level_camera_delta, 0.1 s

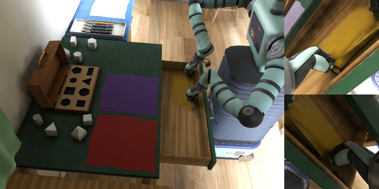R 348 996 1010, 34 94 -2, -94 34 6, 0, tips 15 42 101, 18 53 105, 5 49 104. L 331 996 822, 34 94 -1, 94 -34 -6, 0, tips 12 -42 100, 19 -44 106, 3 -40 107. Base. Camera 1728, 4 76 65, 100 -5 0

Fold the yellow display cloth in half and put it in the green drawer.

R500503501500500497500t503526482i499477489m499491496 L500502499500500497500t505476485i495526485m501512491 B500500500
